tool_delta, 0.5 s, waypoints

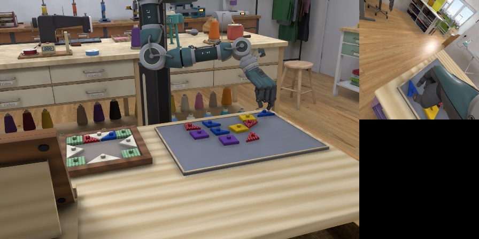R 300 412 1173, 2 100 1, 65 -1 -76, 8, tips 15 31 124, 15 64 126, 7 44 74, -10 40 66, -22 39 60. Base. Camera 458, -1 36 93, 100 2 0

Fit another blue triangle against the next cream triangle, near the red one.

R501502510500500500501t500500500i500500500m500500500r500500500l500500500 B500500500
